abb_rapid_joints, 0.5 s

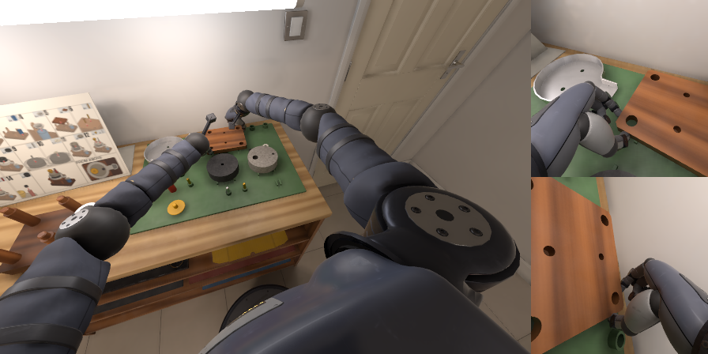R joints 77 30 -88 41 74 -38 -15, 780 -333 33, 16 -32 -93, 90 45 0, 21, tips 12 21 124, 15 70 124, 6 44 71, -10 40 63, -21 39 57. L joints 71 -11 -86 43 31 -55 109, 710 -146 33, 23 -44 -87, -89 -47 0, 13, tips 12 -27 123, 15 -67 124, 6 -44 70, -10 -40 62, -21 -40 56. Torso joints 707. Base. Head -34 52. Camera 113 -42 552, 52 -35 -78, -56 -83 0
T_ROB_R: MoveAbsJ [77.2,29.7,-88.0,41.3,73.9,-37.9,-15.1], vmax, fine, tool0;
T_ROB_R: g_MoveTo 20.5;
T_ROB_R: Set_thumb [11.6,21.2,123.6];
T_ROB_R: Set_index [15.2,69.7,124.4];
T_ROB_R: Set_middle [6.0,43.7,70.7];
T_ROB_R: Set_ring [-10.0,40.0,63.1];
T_ROB_R: Set_little [-21.0,39.4,57.0];
T_ROB_L: MoveAbsJ [71.3,-11.1,-85.9,42.9,30.6,-55.2,108.8], vmax, fine, tool0;
T_ROB_L: g_MoveTo 12.9;
T_ROB_L: Set_thumb [11.9,-27.3,122.7];
T_ROB_L: Set_index [15.3,-66.8,123.7];
T_ROB_L: Set_middle [6.2,-43.6,69.5];
T_ROB_L: Set_ring [-9.6,-39.8,61.8];
T_ROB_L: Set_little [-20.8,-39.6,55.8];
Set_torso [707.0];
Set_base [0.0,0.0,0.0];
Set_head [-33.7,51.6];

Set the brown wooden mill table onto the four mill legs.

T_ROB_R: MoveAbsJ [77.3,29.7,-88.2,42.1,73.6,-38.0,-14.6], vmax, fine, tool0;
T_ROB_R: g_MoveTo 0.0;
T_ROB_R: Set_thumb [19.6,46.0,117.4];
T_ROB_R: Set_index [18.4,46.7,117.6];
T_ROB_R: Set_middle [6.1,43.6,63.9];
T_ROB_R: Set_ring [-9.9,40.4,57.9];
T_ROB_R: Set_little [-21.0,40.0,53.3];
T_ROB_L: MoveAbsJ [71.2,-11.7,-85.9,42.2,30.6,-54.7,108.7], vmax, fine, tool0;
T_ROB_L: g_MoveTo 0.0;
T_ROB_L: Set_thumb [18.8,-48.0,116.9];
T_ROB_L: Set_index [18.3,-44.7,116.9];
T_ROB_L: Set_middle [6.3,-43.7,63.1];
T_ROB_L: Set_ring [-9.6,-40.3,57.6];
T_ROB_L: Set_little [-21.1,-40.3,52.2];
